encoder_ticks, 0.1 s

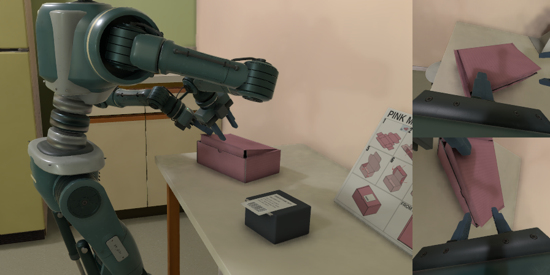R joints 74 39 -99 128 32 -83 3, 427 -101 935, 59 5 -80, 80 5 59, 46. L joints 31 33 -70 121 -5 -66 60, 442 34 898, 76 -31 -57, -38 -93 1, 0. Torso joints 441. Base. Camera -373 -1259 1320, 51 82 -28, 85 -53 1
2894,2491,923,3507,2412,1108,2079,46,2398,2429,1255,3428,1991,1302,2733,0,441,0,0,2048

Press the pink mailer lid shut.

2924,2581,917,3560,2399,1131,2058,28,2387,2430,1238,3407,1965,1325,2752,0,441,0,0,2048
